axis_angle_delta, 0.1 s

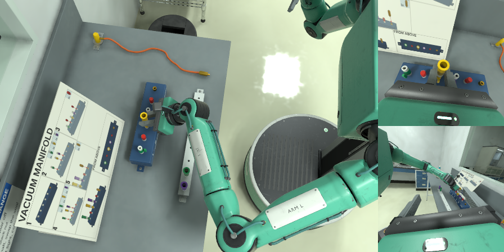R 370 -246 334, 28 96 -7, 91 -24 33, 110. L 723 129 111, 79 1 -61, 1 -100 0, 18. Base. Camera 505 548 1217, 6 -36 -93, -99 -16 0

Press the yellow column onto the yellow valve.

right position: 0.0 0.0 0.0
left position: 0.0 0.0 -0.4; rotation: -0.52 0.85 -0.03 0.4; gripper: 0.0
base: 0.0 0.0 0.0
